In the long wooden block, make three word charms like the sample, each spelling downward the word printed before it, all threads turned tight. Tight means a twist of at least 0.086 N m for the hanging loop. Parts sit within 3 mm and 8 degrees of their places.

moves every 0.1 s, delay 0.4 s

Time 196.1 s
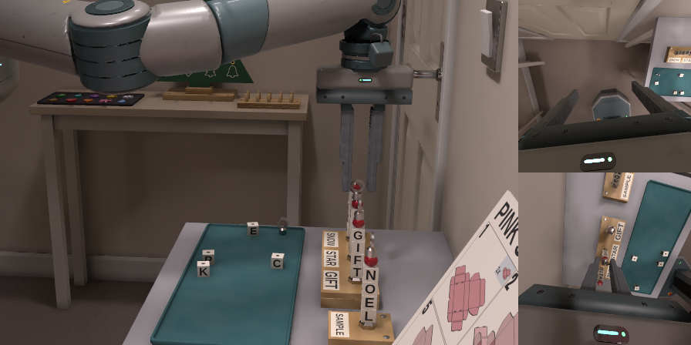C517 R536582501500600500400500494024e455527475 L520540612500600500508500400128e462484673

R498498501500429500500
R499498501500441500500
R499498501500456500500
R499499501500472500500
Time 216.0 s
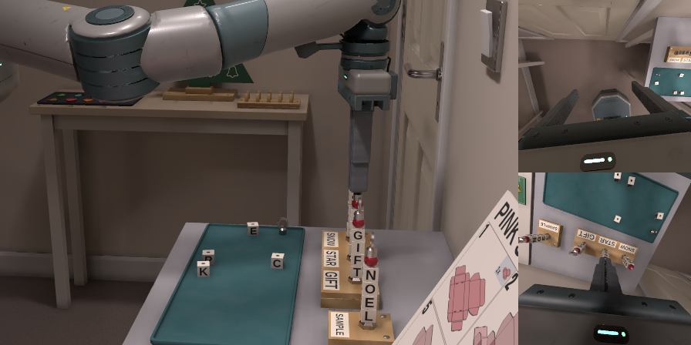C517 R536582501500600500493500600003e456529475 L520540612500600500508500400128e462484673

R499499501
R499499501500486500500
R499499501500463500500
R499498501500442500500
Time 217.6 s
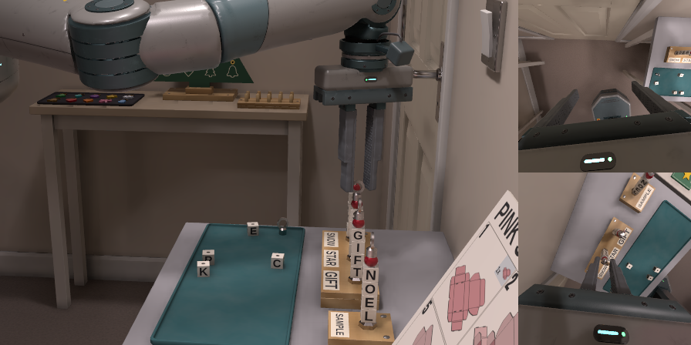C517 R536582501500600500407500464024e455526475 L520540612500600500508500400128e462484673

R498498500500448500500
R499498500500465500500
R499498500500479499500
R499499501500489499500
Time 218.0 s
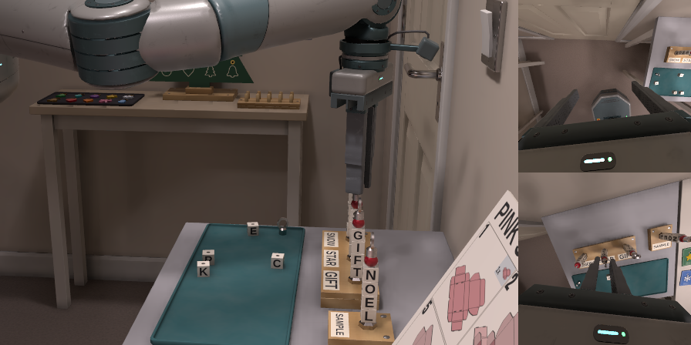C517 R536582501500600500464500407024e455525475 L521540612500600500508500400128e462484673

hold
hold
R499498501500500500476
hold
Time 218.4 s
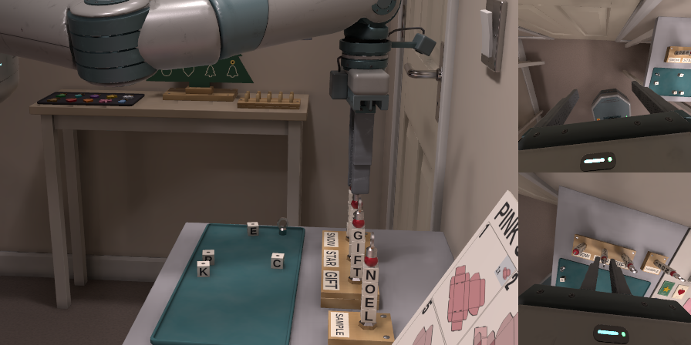C517 R536582501500600500504500400024e455524474 L521540612500600500508500400128e462484673

hold
hold
hold
R499498501500514500500
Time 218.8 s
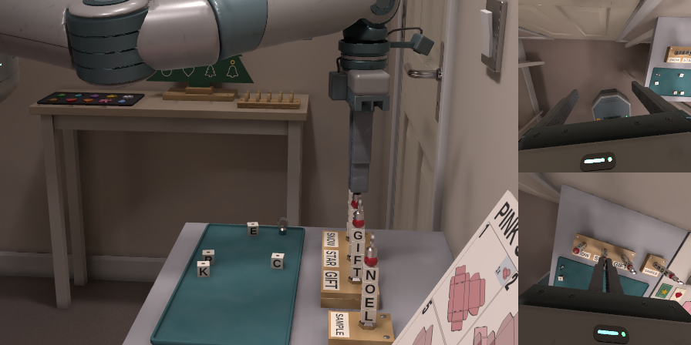C517 R536582501500600500507500400002e455525474 L520540612500600500508500400128e462484673

R499498501500535500500
R498498501500555500500
R498498501500565500500
R498498501500568500500
R499498501500568500500
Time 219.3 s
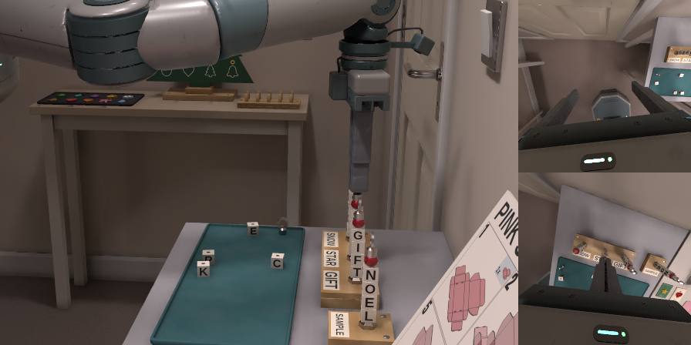C517 R536582501500600500504500400003e455525474 L521540612500600500508500400128e462484673

R499498501500569500500
R499498501500569500500
R499498501500569500500
R499498501500569500500
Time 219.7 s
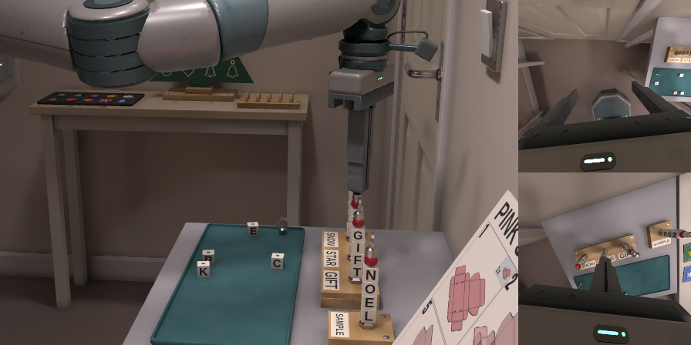C517 R536582501500600500442500418003e455525474 L521540612500600500508500400128e462484673

R499498501500569499500
R499498501500569499500
R499498501500569499500
R499498501500569500500
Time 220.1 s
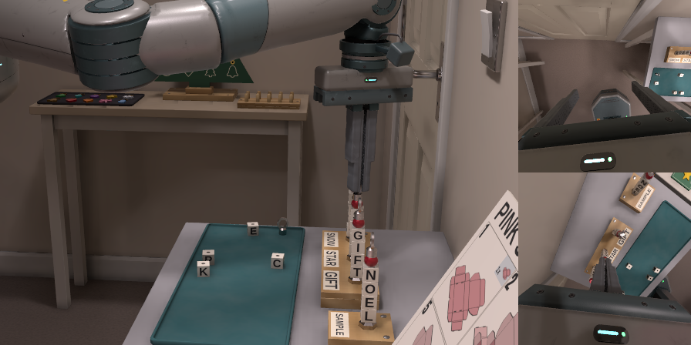C517 R536582501500600500401500483003e455526475 L521540612500600500508500400128e462484673

R499498502500569500500
R499498502500569500500
R499499501499556499500
R499499501500534499500
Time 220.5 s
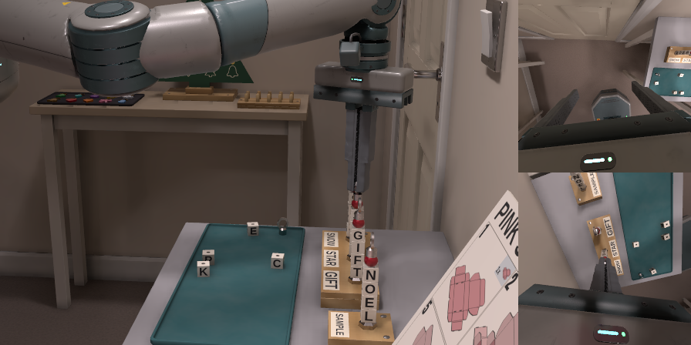C517 R536582501500600500418500558003e455527475 L520540612500600500508500400128e462484673

R499499501500515499500
hold
hold
hold
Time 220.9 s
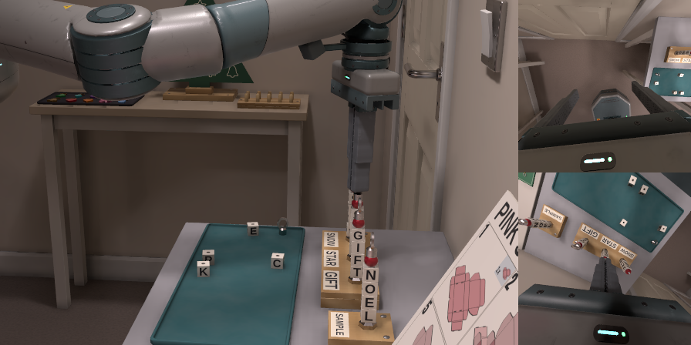C517 R536582501499600500481500598003e456529476 L521540612500600500508500400128e462484673

R499498501500500499521
hold
hold
hold
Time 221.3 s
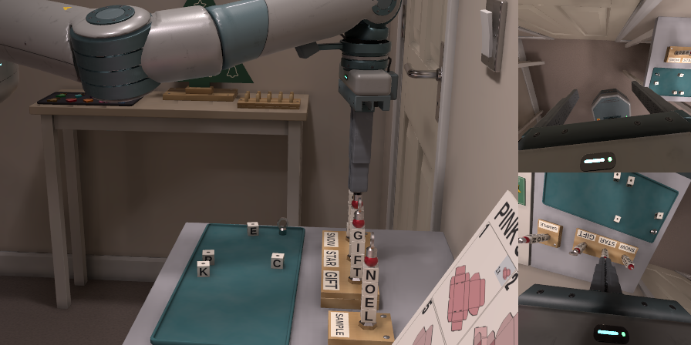C517 R536582501499600500494500600003e456529476 L520540612500600500508500400128e462484673

R499499501500494500500
R499499501500474500500
R499499501500452500500
R499498501500436500500
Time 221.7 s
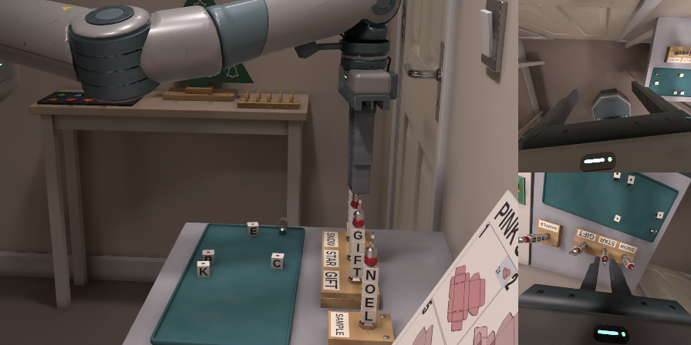C517 R536582501500600500494500600024e456529475 L521540612500600500508500400128e462484673

R499498500500429499500
R498498500500427499500
R498499501500426500500
R498498501500426500500
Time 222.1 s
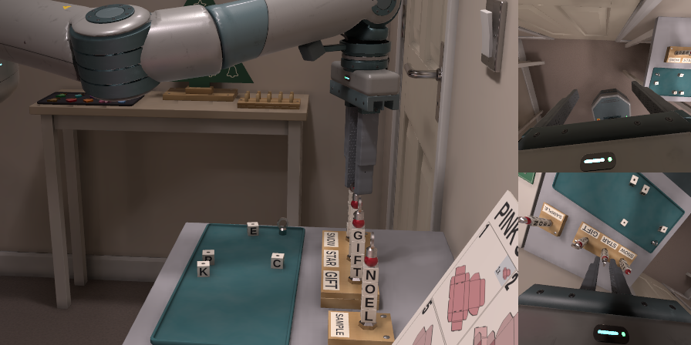C517 R536582501500600500462500593024e456529475 L521540612500600500508500400128e462484673

R499498502500426500500
R499498501500426500500
R499498501500427500500
R499499501500427500500
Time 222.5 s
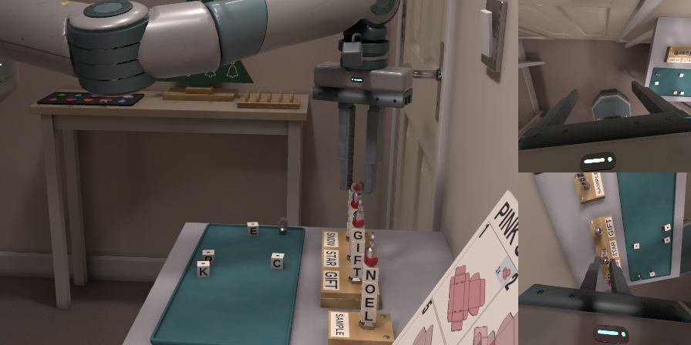C517 R536582501500600500406500535024e455527475 L520540612500600500508500400128e462484673

R499499501500427500500
R499499501500426500500
R498498501500429499500
R498498501500441499500
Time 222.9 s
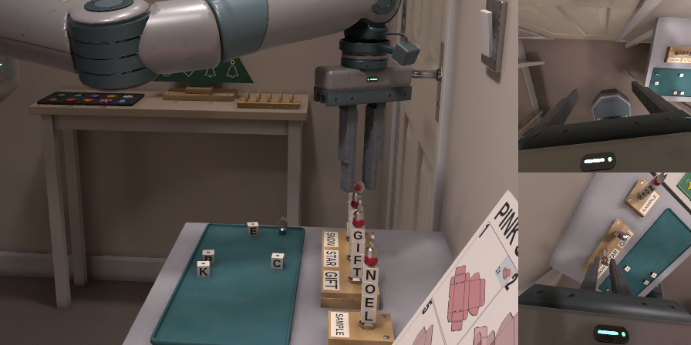C517 R536582501500600500411500454024e455526475 L520540612500600500508500400128e462484673

R498498501500456500500
R499498501500472500500
R499499501500484500500
hold
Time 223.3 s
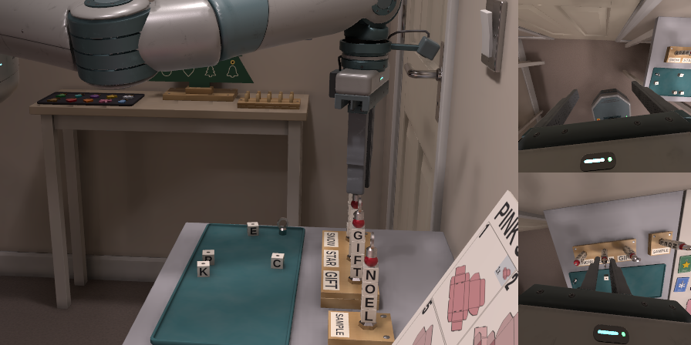C517 R536582501500600500473500404024e455525474 L521540612500600500508500400128e462484673

hold
hold
R499498501499500500476
hold
